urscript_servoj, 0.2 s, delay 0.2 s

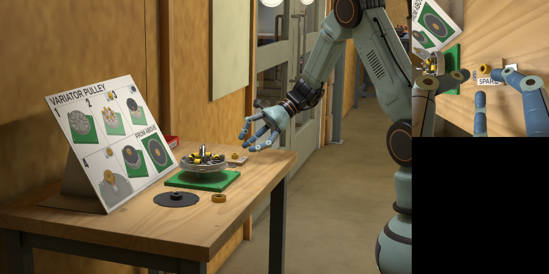R joints 39 18 117 77 64 42, 452 -118 58, 57 58 -58, -41 -41 -82, 35, tips 0 -25 146, 22 13 146, -22 13 147. Torso joints 176. Base. Camera -123 1498 486, 39 -89 -23, -92 -40 0
servoj([0.6771, 0.3108, 2.0501, 1.3373, 1.1157, 0.7296])
rq_move(192)
set_thumb([0.000, -0.025, 0.146])
set_index([0.022, 0.013, 0.146])
set_middle([-0.022, 0.013, 0.147])
set_torso([0.176])
set_base([0.000, 0.000, 0.0000])

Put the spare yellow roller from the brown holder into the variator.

servoj([0.6445, 0.3278, 2.0413, 1.3616, 1.0895, 0.7252])
